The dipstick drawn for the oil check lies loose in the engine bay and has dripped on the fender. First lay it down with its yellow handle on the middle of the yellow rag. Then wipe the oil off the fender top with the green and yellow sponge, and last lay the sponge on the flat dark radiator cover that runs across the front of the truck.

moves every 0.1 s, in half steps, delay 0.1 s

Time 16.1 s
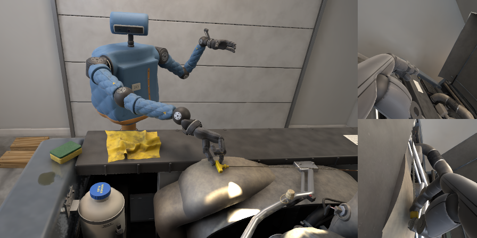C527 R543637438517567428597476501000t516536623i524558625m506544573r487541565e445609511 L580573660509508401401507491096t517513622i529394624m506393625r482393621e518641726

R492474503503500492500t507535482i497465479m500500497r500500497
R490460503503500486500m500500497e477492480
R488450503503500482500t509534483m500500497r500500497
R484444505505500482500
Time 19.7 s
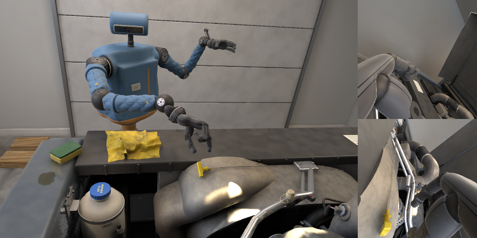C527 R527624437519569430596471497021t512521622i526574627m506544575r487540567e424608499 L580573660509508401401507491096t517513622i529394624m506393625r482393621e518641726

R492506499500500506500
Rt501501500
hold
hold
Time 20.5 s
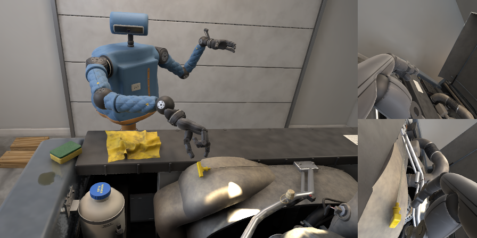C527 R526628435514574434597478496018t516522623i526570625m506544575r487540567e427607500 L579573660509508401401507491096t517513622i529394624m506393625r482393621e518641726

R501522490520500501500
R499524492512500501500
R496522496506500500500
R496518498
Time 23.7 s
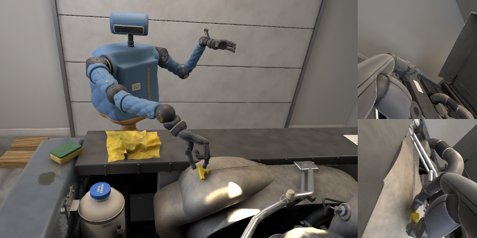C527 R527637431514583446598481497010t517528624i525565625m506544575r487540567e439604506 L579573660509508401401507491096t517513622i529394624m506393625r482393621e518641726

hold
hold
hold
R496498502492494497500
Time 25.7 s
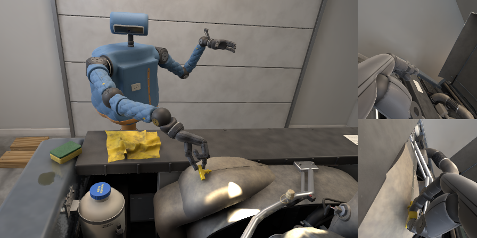C527 R527636430523577440597478509001t517533624i525559625m506544575r487540567e434608504 L579573660509508401401507491096t517513622i529394624m506393625r482393621e518641726

Rt503519493m500500497r500500497
Rm500500497r500500497
Rm500500497r500500497
Rm500500497r500500497
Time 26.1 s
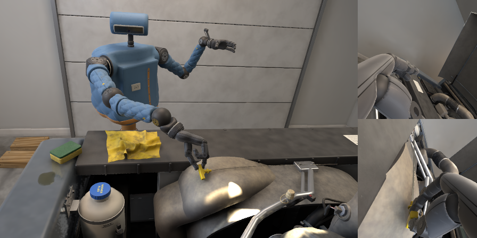C527 R527636430523577440597478509000t516535623i524557624m506544571r487540563e434608504 L579573660509508401401507491096t517513622i529394624m506393625r482393621e518641726

hold
Rt504519493m500500497r500500497
Rt505528488i498473486m500500497
Rt506532485i498469482m500500497r500501498
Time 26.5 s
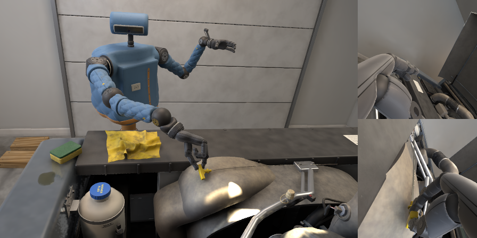C527 R527636430523577440597478509000t516535623i524557624m506544568r487540560e434608504 L579573660509508401401507491096t517513622i529394624m506393625r482393621e518641726

R496492504500500498500t506533484i497468481m500500497
R496480504500500494500m500501498r500501499
R494466506503500488500m500501498r500501499
R491456507505500486500
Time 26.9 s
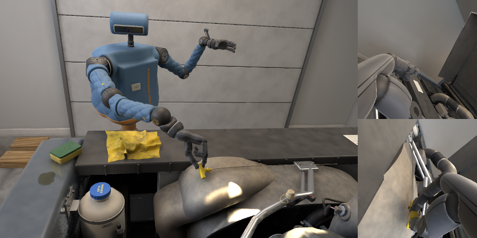C527 R527634430525576440596475508000t515536623i524557624m506544564r487541558e431608502 L580573660509508401401507491096t517513622i529394624m506393625r482393621e518641726

R489452513505500484500
R487452521505502484500e457500483
R482456531505502484500
R477456541505502484500
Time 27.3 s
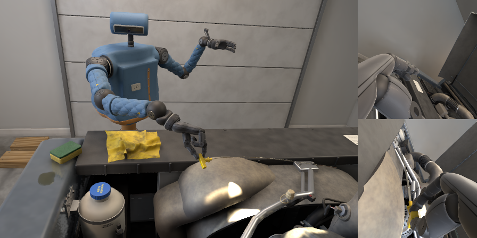C527 R526625432532575443593465506000t513537622i524557624m506545563r487542557e425608499 L579573660509508401401507491096t517513622i529394624m506393625r482393621e518641726

R477462541505502486500t511531485r500501499
R484470533505502490500
R491480519502502494500
R493492508
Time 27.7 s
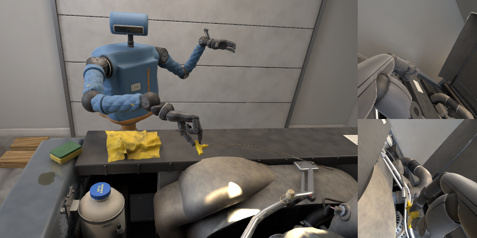C527 R522617441539573444589455503000t512538622i524556624m506545563r486543556e413610496 L579573660509508401401507491096t517513622i529394624m506393625r482393621e518641726

hold
R498496502502498498500
R498496502t513531485i498468481
R498496502500500500500
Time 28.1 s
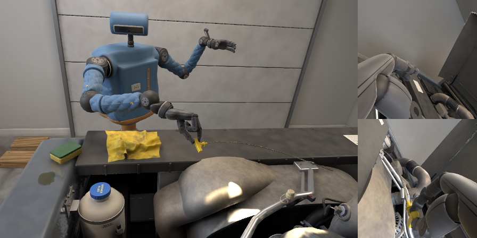C527 R522617441540573445589454503000t512538622i524556624m506545563r486543556e413610496 L579573660509508401401507491096t517513622i529394624m506393625r482393621e518641726

R498498502
hold
R492492503498500498500
R483482507498502496500
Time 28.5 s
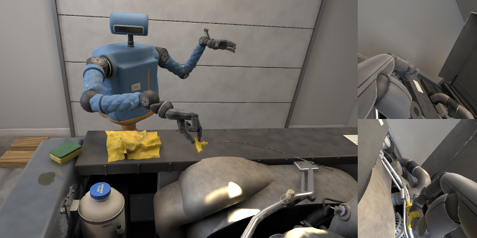C527 R522616441539573445589454503000t513537622i524557624m506545563r486543556e412610496 L579573660509508401401507491096t517513622i529394624m506393625r482393621e518641726

R471472512497502492500t514531485i498467480
R461464515495502490500
R453464519495504490500
R448470521495504492500
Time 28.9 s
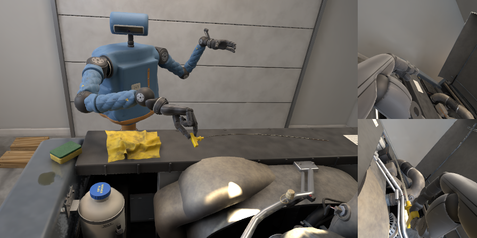C527 R516611443542570442587450503000t513537622i524557624m506545563r486543556e406611495 L579573660509508401401507491096t517513622i529394624m506393625r482393621e518641726

R440480524496502496500
R432490527498502498500
R424498529498502498500
R420502529498502498500
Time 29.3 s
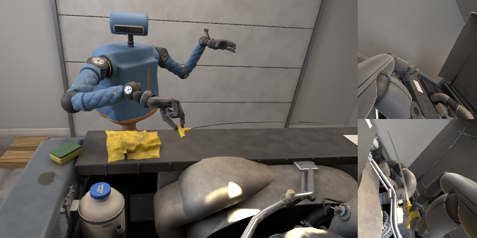C527 R504607448544566439584446502000t514537622i524557624m506545563r486543556e391611495 L579573660509508401401507491096t517513622i529394624m506393625r482393621e518641726

R420504531498502500500
R422508531498502500500
R424514531t514532484
R424518529500502502500
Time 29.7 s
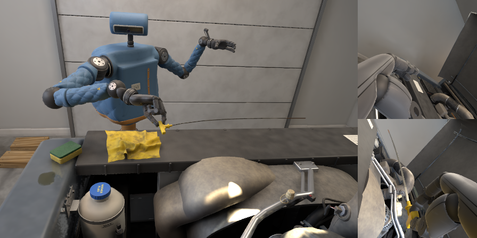C527 R484609456543564437584446502000t514537622i524557624m506545563r486543556e367606500 L579573660509508401401507491096t517513622i529394624m506393625r482393621e518640726

R424522529500502504500
R428526529498502504500
R430530529
R432532527500500504500
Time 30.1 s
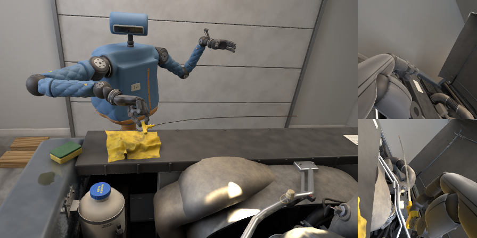C527 R470614461541564435585448501000t516536623i524557624m506545563r486543556e354597506 L579573660509508401401507491096t517513622i529394624m506393625r482393621e518640726

R440538524500500506500
R457548519499502508500
R473554512499502510500
R488556505497500512500
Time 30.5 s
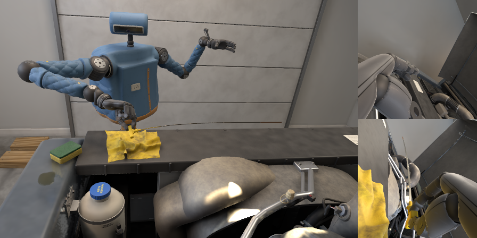C527 R457624467537566434588452501000t517536623i524557624m506545563r486543556e344587514 L579573660509508401401507491096t517513622i529394624m506393625r482393621e518640726

R496550502497500512500
R498540500497500510500
R498530502497500508500
R500522502498500506500
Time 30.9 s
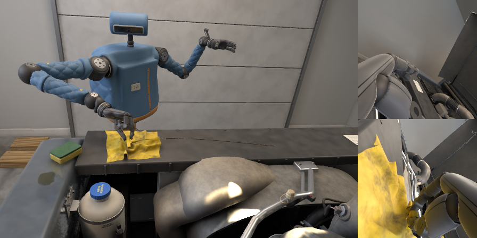C527 R456635467531567433591460502000t517536623i524557625m506545563r486543556e346590512 L579573660509508401401507491096t517513622i529394624m506393625r482393621e518640726

R500514502500500504500
Rt504533484i497467481
hold
hold
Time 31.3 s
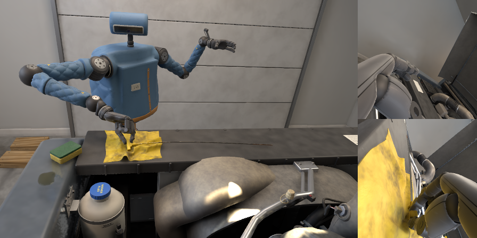C527 R456638467530568432592462503000t516536623i524557625m506545563r486543556e347590511 L579573660509508401401507491096t517513622i529394624m506393625r482393621e518640726

hold
hold
R500498500
hold
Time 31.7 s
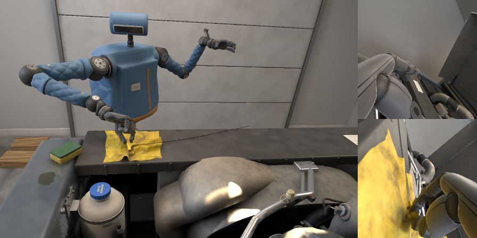C527 R456638467530568433592462502000t512538622i524556624m506545563r486543556e347591511 L579573660509508401401507491096t517513622i529394624m506393625r482393621e518640726

hold
hold
Rt505517494i499482492
Rt501500500i500499500
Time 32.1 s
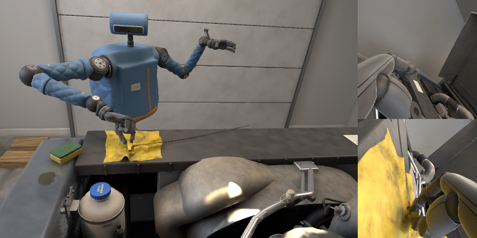C527 R457638466530568433592462502000t512538622i524556624m506545563r486543556e347591511 L579573660509508401401507491096t517513622i529394624m506393625r482393621e518640726

Rt500499500i500501500
Rt500499500i500501500
Rt500499499i500502499
Rt500498500i500502500
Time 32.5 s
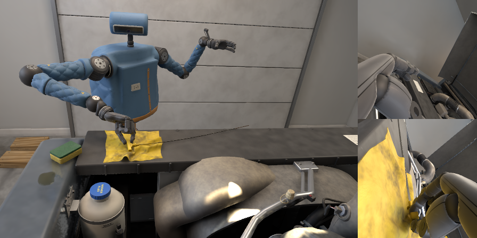C527 R457638466530568433592462503000t511535622i525558625m506545563r486543556e347591511 L579573660509508401401507491096t517513622i529394624m506393625r482393621e518640726

Rt503491500i501509500m500499504r500499504
Rt504490501i501511500m500500506r500497506
Rt504493501i500507500m500500506r500498507
Rt503497501m500500506r500499506
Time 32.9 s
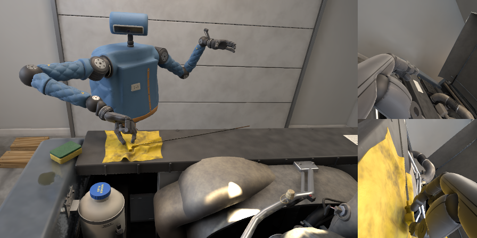C527 R457638466530568433592462503010t513528623i525565625m506544566r487542559e347591511 L579573660509508401401507491096t517513622i529394624m506393625r482393621e518640726

R498490502m500500505r500500505
R498474502m500499505
R492456499
R482442497e483478517
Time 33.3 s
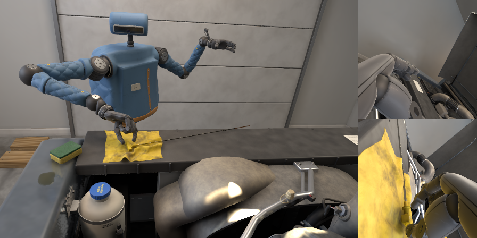C527 R456634466530568433592462503014t516525623i525568625m506544574r487540566e346588512 L579573660509508401401507491096t517513622i529394624m506393625r482393621e518640726

R464436492500504500500e476462528
R443434486504508500500e471442542
R425448481512512501500e468430554
R411466476516518499500e472430558
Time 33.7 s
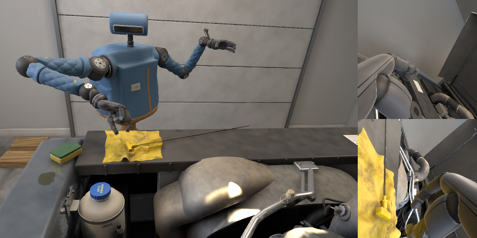C527 R449623464527569433593462499014t516525623i525568625m506543575r487540566e341581518 L579573660509508401401507491096t517513622i529394624m506393625r482393621e518641726

R406484474518522499500e480432559
R404486471520524499500
R404486473520524499500
R404486473518524499500
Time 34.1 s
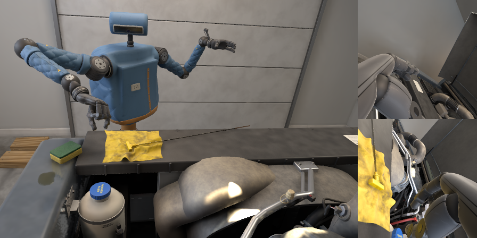C527 R429618459518577439591463480014t516525623i525568625m506543575r487540566e336565531 L579573660509508401401507491096t517513622i529394624m506393625r482393621e518640726

R406486474518524501500
R412486474518522501500
R427488479514518499500
R447492486510512501500
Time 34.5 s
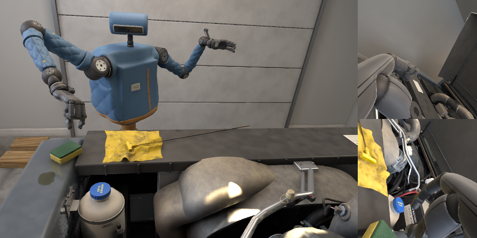C527 R406615452507586449585468457014t516525623i525568625m506543575r487540566e344545542 L579573660509508401401507491096t517513622i529394624m506393625r482393621e518640726

R466494494506508500500
R484496497
hold
hold
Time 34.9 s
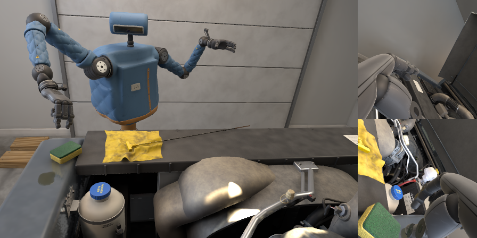C527 R400615451505588453582469452014t516525623i525568625m506543575r487540566e347542543 L579573660509508401401507491096t517513622i529394624m506393625r482393621e518640726

R500498502
hold
hold
Rt500496501i500505502m500500505r500500501
